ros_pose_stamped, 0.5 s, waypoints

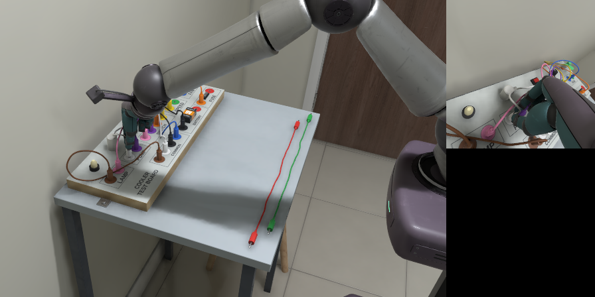R 719 48 891, 11 9 -99, 57 -82 -1, 0, tips 15 37 124, 16 54 126, 7 44 75, -10 40 66, -21 39 60. Base. Camera 288 787 1534, 22 -76 -61, -94 -32 7
pose: {position: {x: 0.7193, y: 0.0477, z: 0.8905}, orientation: {x: -0.952, y: -0.297, z: -0.068, w: 0.024}}
gripper: {position: 0.0000}
thumb: {thumb_x: 0.0154, thumb_y: 0.0367, thumb_z: 0.1243}
index: {index_x: 0.0165, index_y: 0.0541, index_z: 0.1261}
middle: {middle_x: 0.0065, middle_y: 0.0437, middle_z: 0.0746}
ring: {ring_x: -0.0095, ring_y: 0.0402, ring_z: 0.0657}
little: {little_x: -0.0214, little_y: 0.0388, little_z: 0.0599}
base: {forward: 0.0000, left: 0.0000, turn_left: 0.000}

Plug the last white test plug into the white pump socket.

pose: {position: {x: 0.7193, y: 0.0477, z: 0.8845}, orientation: {x: -0.952, y: -0.296, z: -0.067, w: 0.025}}
gripper: {position: 0.0002}
thumb: {thumb_x: 0.0163, thumb_y: 0.0496, thumb_z: 0.1207}
index: {index_x: 0.0187, index_y: 0.0404, index_z: 0.1216}
middle: {middle_x: 0.0066, middle_y: 0.0438, middle_z: 0.0698}
ring: {ring_x: -0.0095, ring_y: 0.0402, ring_z: 0.0618}
little: {little_x: -0.0205, little_y: 0.0394, little_z: 0.0563}
base: {forward: -0.0006, left: 0.0004, turn_left: 0.000}
